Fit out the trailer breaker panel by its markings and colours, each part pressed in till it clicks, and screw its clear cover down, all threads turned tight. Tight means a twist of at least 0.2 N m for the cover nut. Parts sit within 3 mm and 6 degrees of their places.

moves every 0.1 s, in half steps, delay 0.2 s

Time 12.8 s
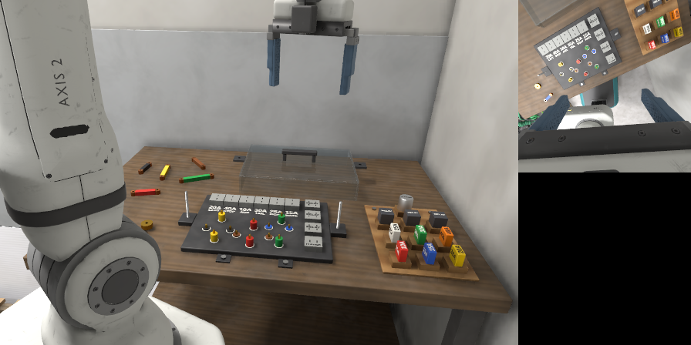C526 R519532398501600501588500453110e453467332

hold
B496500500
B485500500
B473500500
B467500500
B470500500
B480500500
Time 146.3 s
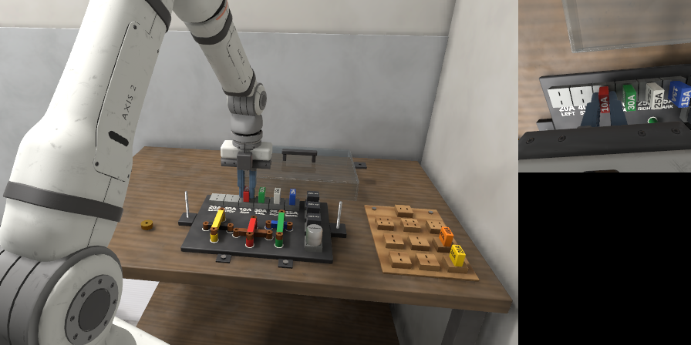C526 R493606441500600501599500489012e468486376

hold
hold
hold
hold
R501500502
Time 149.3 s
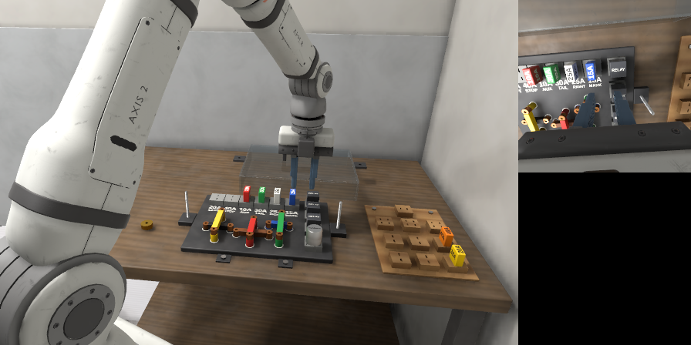C526 R524593428500600501599500489027e478483365

R612500454
R611502455
R611504455
R612506457
R611508455
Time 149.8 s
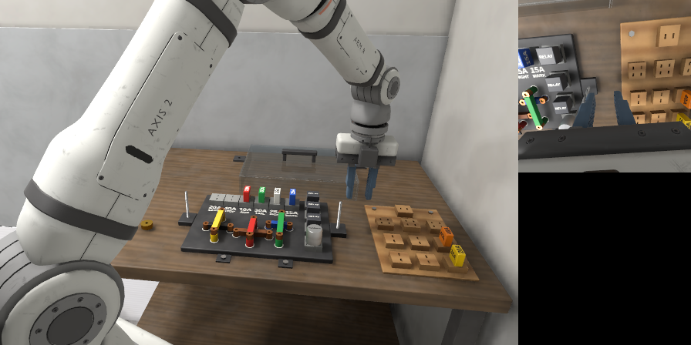C526 R555593416500600501599500489027e492488362

R611512455
R609514456
R602518460
R586522465
R558522477
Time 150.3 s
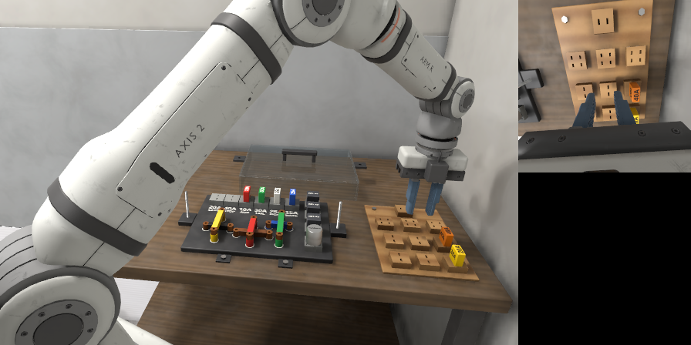C526 R583596405500600501599500489027e508499360

R534520487
hold
R503504498
hold
hold
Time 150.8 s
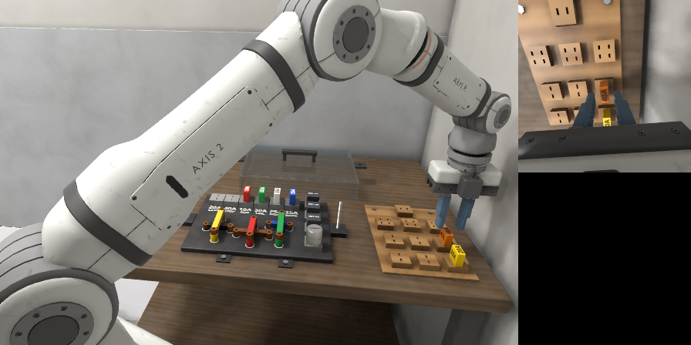C526 R594600400501600500599499489027e517508359

R499512498
R499522498
R499532498
R500530500
R500524500
R500514500
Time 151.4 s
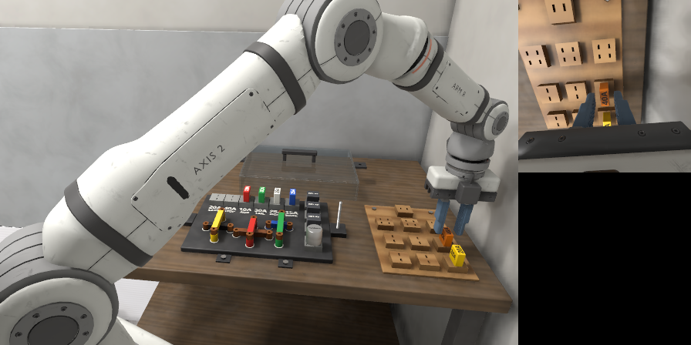C526 R594604400501600500599499489027e518509359

R500506500
hold
hold
R500500500500502500472
hold
hold
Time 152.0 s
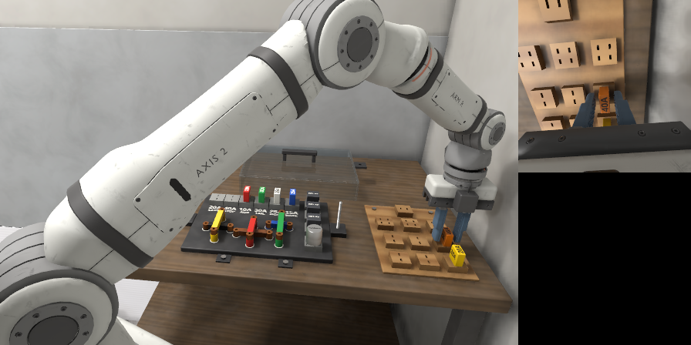C526 R594607400501600500599499489027e519510360

hold
hold
hold
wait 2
R500480500
R496460500501500502500
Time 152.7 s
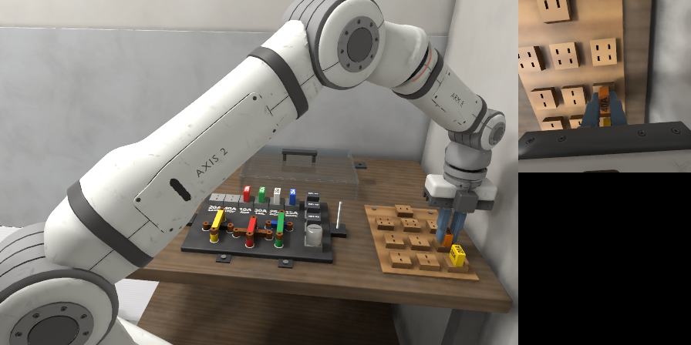C526 R594607400501600500599499488012e519510360

R477448509
R454454516
R426456528
R407460535
R397464538
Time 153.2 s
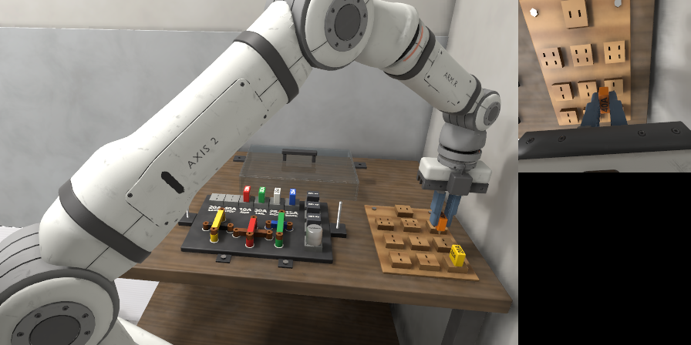C526 R588598402500600501599500488012e514505359

R395470539
R394474540
R394478540
R392482541
R392486541
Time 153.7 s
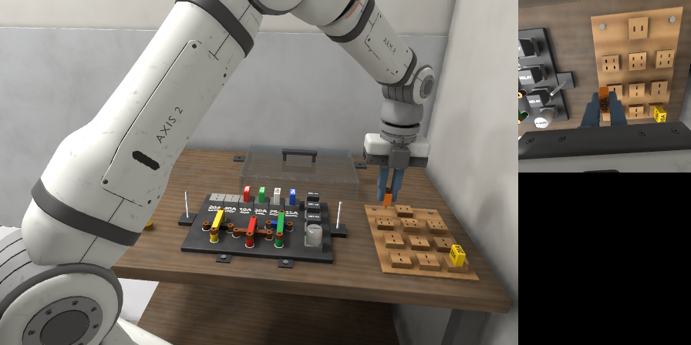C526 R562590412501600501599499488012e498491360

R392488541
R394492540
R394496540
R392498541
R391502540
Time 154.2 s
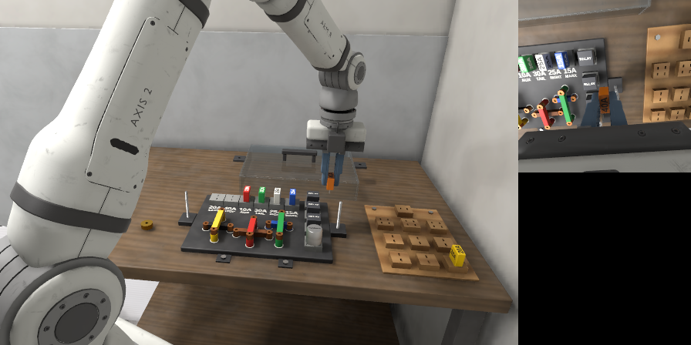C526 R535587423500600501599500488012e483483361

R391506540
R392510541500498500500
R394512540
R395520539
R400530539
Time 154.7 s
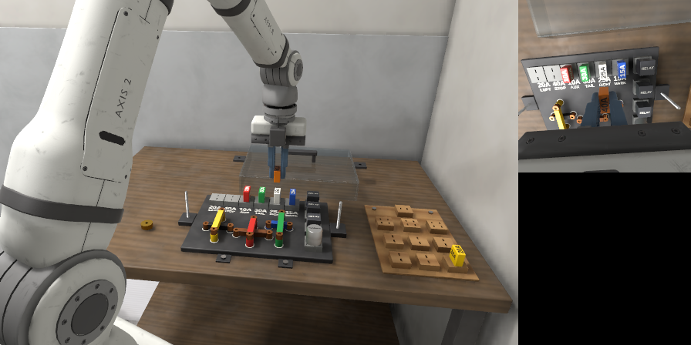C526 R507589433501600501599499488012e471480363

R411542535
R428550527
R457544514
R481534507
R495516503
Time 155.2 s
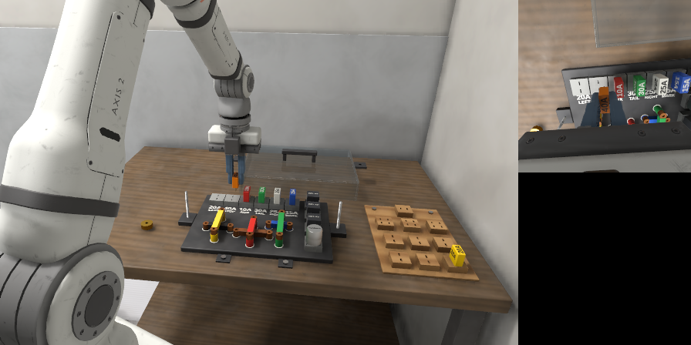C526 R485598441500600501599500489012e463482370

R498506501
R500500500
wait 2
R500502500
R500504500
R500508500
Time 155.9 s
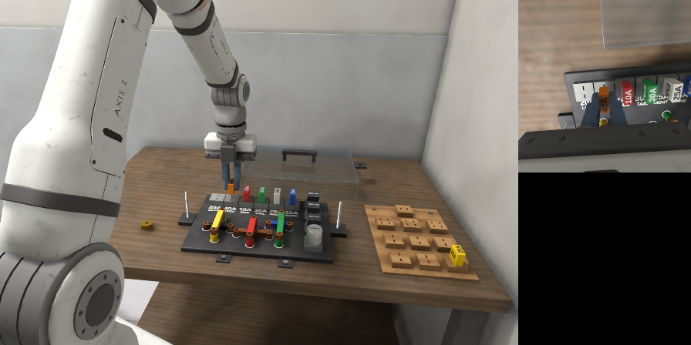C526 R484602442500600501599500489012e462483373

R500510500
R499512498
R499512498
R500512500
R500512500
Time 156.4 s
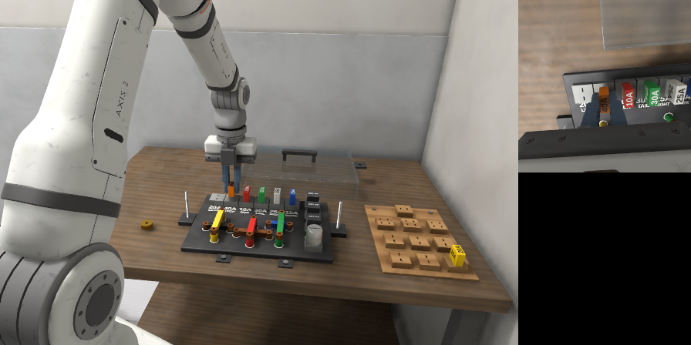C526 R484604442500600501599500489012e463484374

R500512500
R500512500
R500516500
R500520500
R500526500
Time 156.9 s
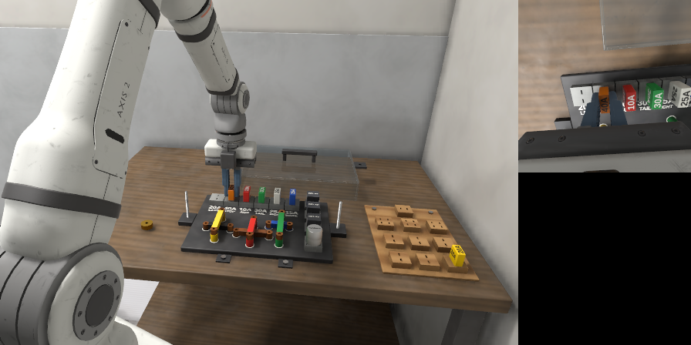C526 R484606442500600501599500489012e463485375

R500530500
R500536500
R500540500
R500542500
R501502502
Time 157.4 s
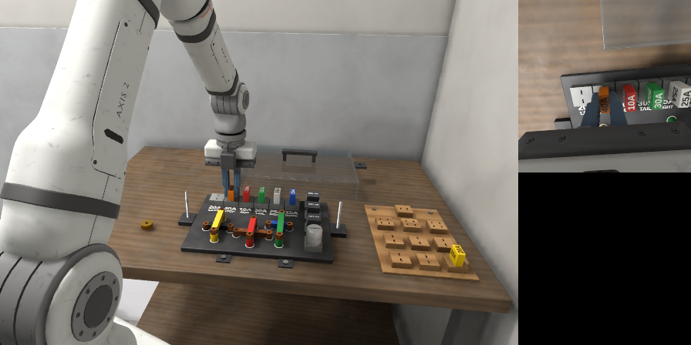C526 R484606442500600501599500489012e463485376

hold
hold
hold
hold
hold
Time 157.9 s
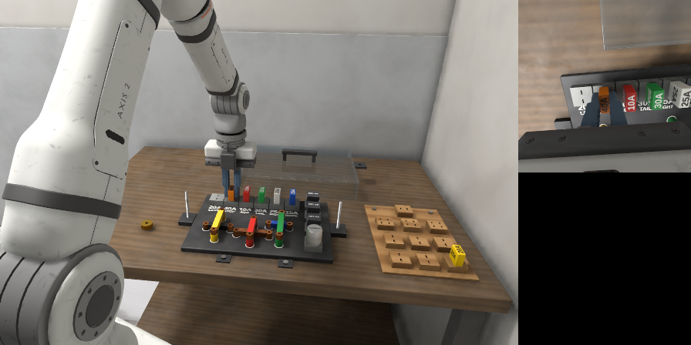C526 R484606442500600501599500489012e463485375

R500500500
hold
hold
hold
R500500500500500500510
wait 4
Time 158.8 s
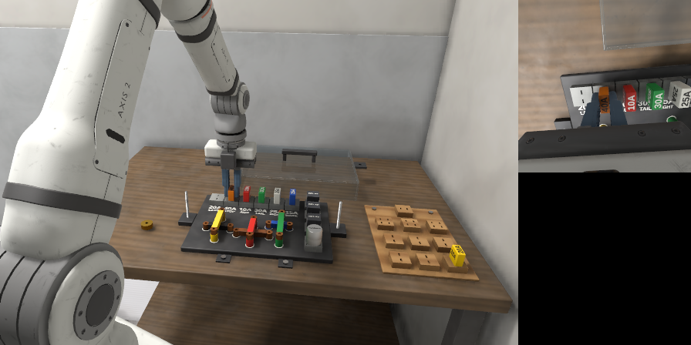C526 R484606442500600501599500489012e463485375

hold
R500492500
R500472500
R502456499
R507456496
R523466488499500498500
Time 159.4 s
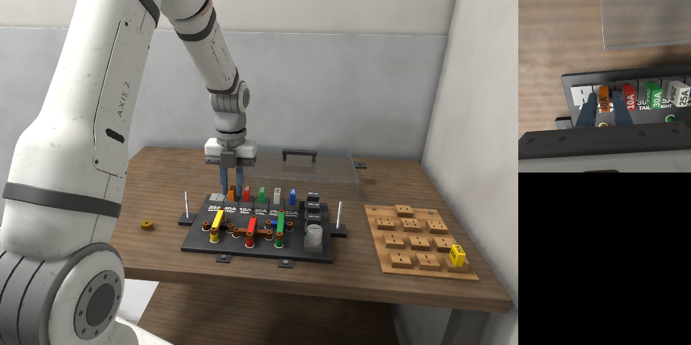C526 R484604442500600501599500489022e463484374

R554472473
R581474456500500500505
R600480445
R604488445
R606492444
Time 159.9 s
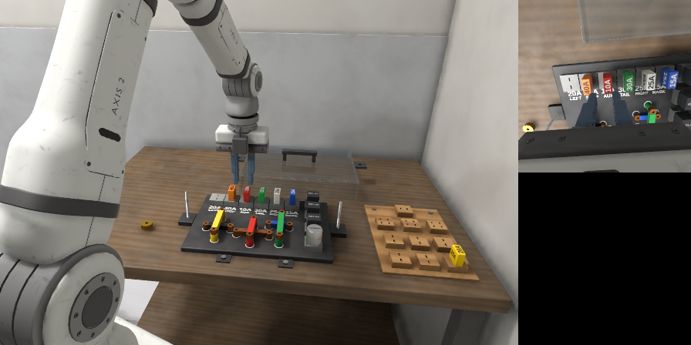C526 R493595437501600501599499489022e465481367

R608494443
R608496443
R607498445
R607500445
R609500444
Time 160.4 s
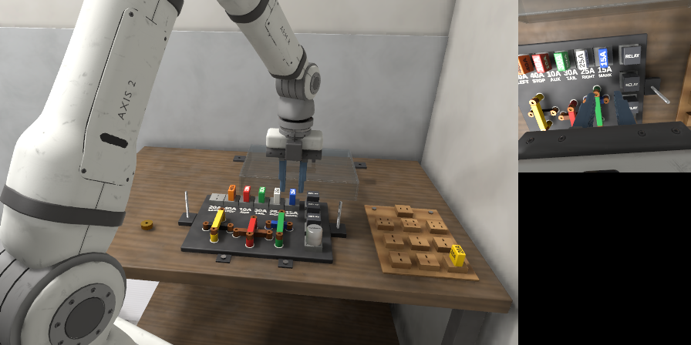C526 R520593423500600501599500489027e476480361

R608500443
R608502443
R606504444
R607506445500502500500
R607506445
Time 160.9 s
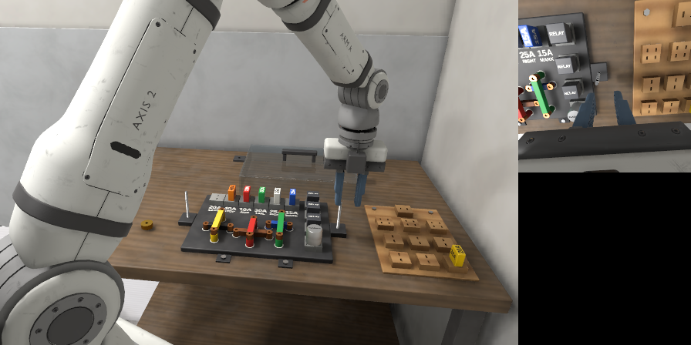C526 R547593409500600501599500489027e488484357

R608508443
R608510443
R603514446
R596518450
R579522460
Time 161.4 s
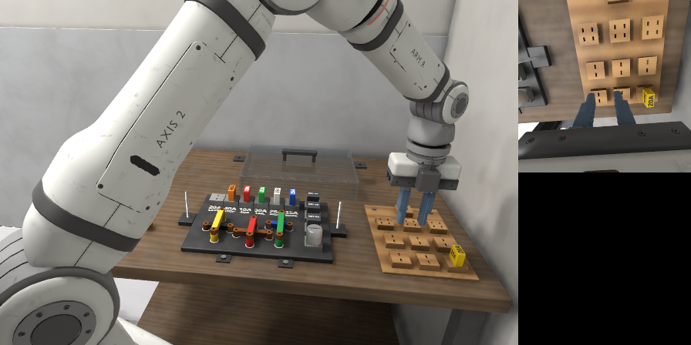C526 R575595394500600501599500488027e504492353

R554522473
R528518485
hold
R502502499
hold
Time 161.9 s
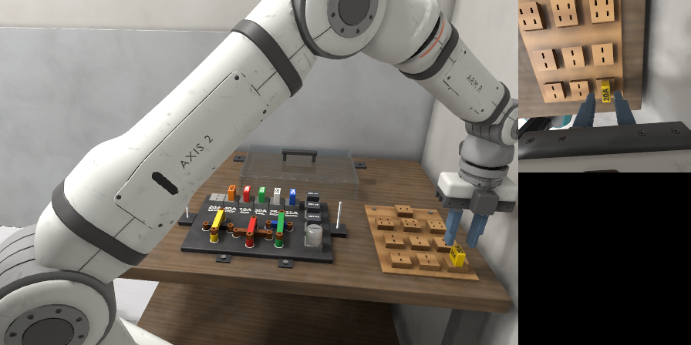C526 R592600385500600501599500488027e515501351

hold
R498510501
R498522501
R498532501
R500532500
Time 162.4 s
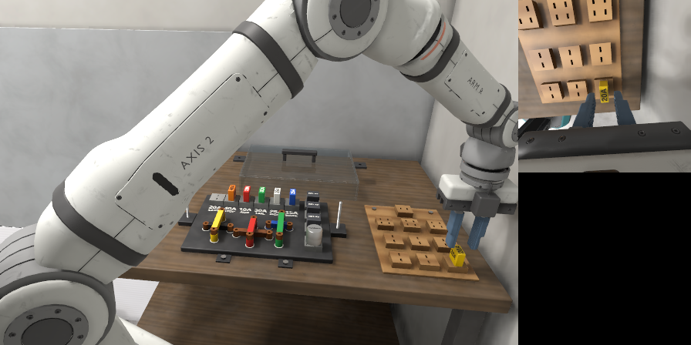C526 R592601385501600501599499488027e515501351

R499524498
R499514498
hold
R500502500
R500500500500500500472
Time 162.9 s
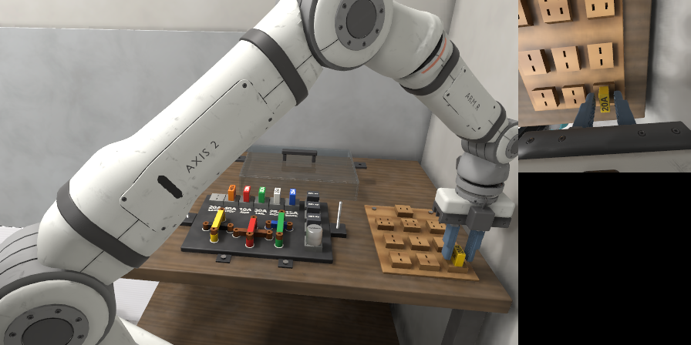C526 R592607385501600501599499488027e517503352

hold
hold
hold
hold
hold
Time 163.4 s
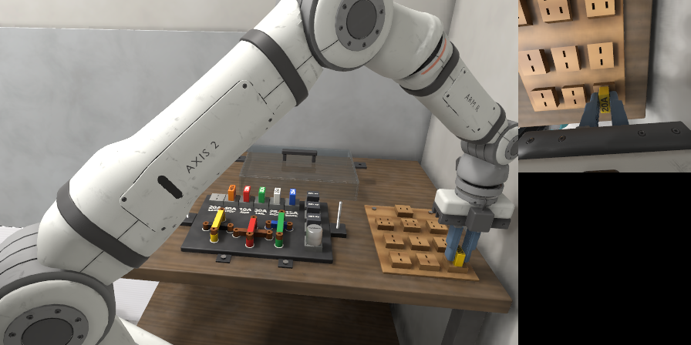C526 R592607385501600501599499488013e517504352

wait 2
R500480500
R497462502
R478452511501500502500
R455458522
R428462536
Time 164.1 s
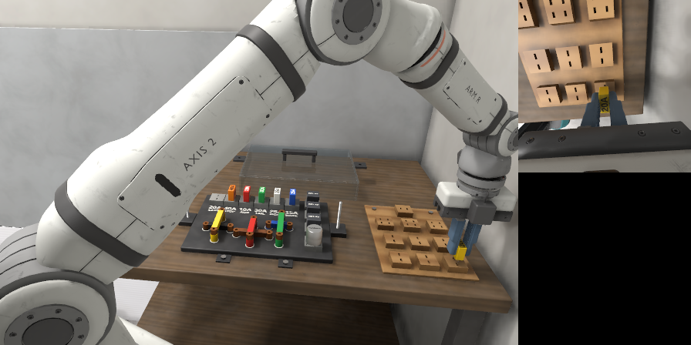C526 R591603386501600501599499488012e516502351

R407466544
R397472550
R397478550
R397482550
R397482550500500500500
